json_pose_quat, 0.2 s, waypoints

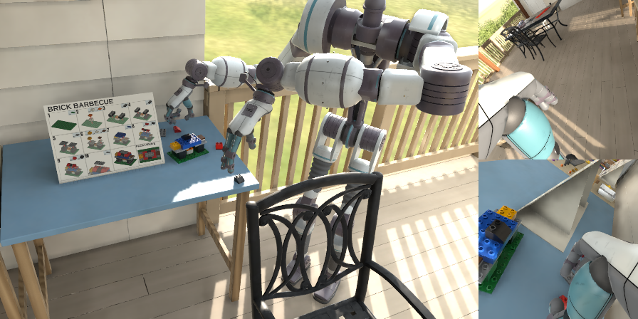R 256 -705 852, -7 9 -99, 88 -46 -10, 25, tips 24 26 133, 25 90 135, 9 54 93. L 682 -127 1125, 0 0 -100, -100 0 0, 119, tips 21 14 152, 30 -130 154, 6 -130 154. Base. Camera 1585 393 1803, -72 -42 -56, -54 84 7
{"right": {"position": [0.256, -0.705, 0.852], "rotation": [0.054, -0.855, -0.516, 0.006], "gripper": 0.025, "thumb": [0.024, 0.026, 0.133], "index": [0.025, 0.090, 0.135], "middle": [0.009, 0.054, 0.093]}, "left": {"position": [0.682, -0.127, 1.125], "rotation": [0.000, -0.707, 0.707, 0.000], "gripper": 0.119, "thumb": [0.021, 0.014, 0.152], "index": [0.030, -0.130, 0.154], "middle": [0.006, -0.130, 0.154]}, "base": [0.000, 0.000, 0.000]}

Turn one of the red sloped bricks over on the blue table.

{"right": {"position": [0.237, -0.742, 0.833], "rotation": [0.099, -0.863, -0.494, 0.041], "gripper": 0.026}, "left": {"position": [0.682, -0.127, 1.126]}}
